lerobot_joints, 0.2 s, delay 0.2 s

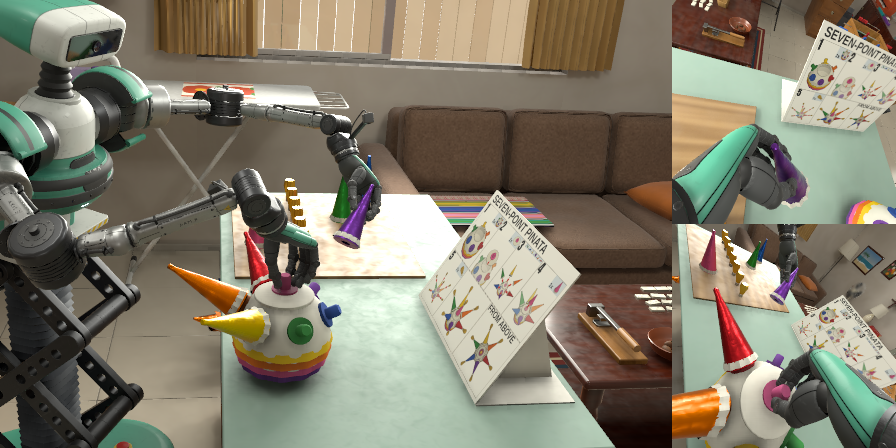R joints 76 38 -52 78 88 -78 -33, 596 -141 187, 0 0 -100, 41 91 0, 14, tips 17 33 124, 21 62 125, 4 61 125, -12 56 121, -28 59 109. L joints 87 59 -77 80 98 -55 77, 643 250 191, 10 -84 -54, -71 -44 55, 24, tips 15 -27 124, 21 -64 126, 4 -67 125, -12 -60 122, -27 -88 110. Torso joints 239. Base. Camera 977 -1318 801, -22 90 -37, 96 27 7
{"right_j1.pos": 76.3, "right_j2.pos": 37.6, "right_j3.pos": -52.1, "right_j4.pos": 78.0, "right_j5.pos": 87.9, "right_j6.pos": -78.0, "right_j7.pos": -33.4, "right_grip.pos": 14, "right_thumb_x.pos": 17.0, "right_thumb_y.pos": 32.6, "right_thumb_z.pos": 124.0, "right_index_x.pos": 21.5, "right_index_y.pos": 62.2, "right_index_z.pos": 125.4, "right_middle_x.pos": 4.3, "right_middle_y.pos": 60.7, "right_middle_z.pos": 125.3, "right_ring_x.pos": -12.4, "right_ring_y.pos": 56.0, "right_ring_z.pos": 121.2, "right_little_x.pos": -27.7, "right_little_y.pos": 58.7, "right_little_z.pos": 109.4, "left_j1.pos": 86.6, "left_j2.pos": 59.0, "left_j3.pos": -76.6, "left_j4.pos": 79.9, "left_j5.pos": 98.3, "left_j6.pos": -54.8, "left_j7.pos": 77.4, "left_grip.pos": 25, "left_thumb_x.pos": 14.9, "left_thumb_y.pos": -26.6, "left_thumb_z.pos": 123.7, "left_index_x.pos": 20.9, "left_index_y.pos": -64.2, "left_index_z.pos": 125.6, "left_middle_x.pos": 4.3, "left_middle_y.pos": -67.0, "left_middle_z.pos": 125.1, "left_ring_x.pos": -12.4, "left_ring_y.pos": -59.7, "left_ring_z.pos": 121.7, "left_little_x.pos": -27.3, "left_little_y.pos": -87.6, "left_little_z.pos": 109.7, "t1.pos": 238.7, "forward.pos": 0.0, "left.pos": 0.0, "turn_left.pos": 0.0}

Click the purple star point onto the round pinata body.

{"right_j1.pos": 76.0, "right_j2.pos": 37.8, "right_j3.pos": -52.1, "right_j4.pos": 78.3, "right_j5.pos": 87.6, "right_j6.pos": -77.6, "right_j7.pos": -33.0, "right_grip.pos": 0, "right_thumb_x.pos": 15.2, "right_thumb_y.pos": 50.6, "right_thumb_z.pos": 117.2, "right_index_x.pos": 20.6, "right_index_y.pos": 51.2, "right_index_z.pos": 121.9, "right_middle_x.pos": 4.7, "right_middle_y.pos": 55.3, "right_middle_z.pos": 123.2, "right_ring_x.pos": -12.5, "right_ring_y.pos": 56.7, "right_ring_z.pos": 121.2, "right_little_x.pos": -27.6, "right_little_y.pos": 58.7, "right_little_z.pos": 109.3, "left_j1.pos": 87.1, "left_j2.pos": 49.1, "left_j3.pos": -78.5, "left_j4.pos": 81.3, "left_j5.pos": 98.1, "left_j6.pos": -49.8, "left_j7.pos": 95.7, "left_grip.pos": 9, "left_thumb_x.pos": 17.4, "left_thumb_y.pos": -43.6, "left_thumb_z.pos": 118.7, "left_index_x.pos": 20.6, "left_index_y.pos": -53.1, "left_index_z.pos": 122.3, "left_middle_x.pos": 3.7, "left_middle_y.pos": -61.0, "left_middle_z.pos": 123.1, "left_ring_x.pos": -12.5, "left_ring_y.pos": -60.6, "left_ring_z.pos": 121.7, "left_little_x.pos": -27.3, "left_little_y.pos": -89.6, "left_little_z.pos": 108.7, "t1.pos": 239.9, "forward.pos": 0.0, "left.pos": 0.0, "turn_left.pos": 0.0}
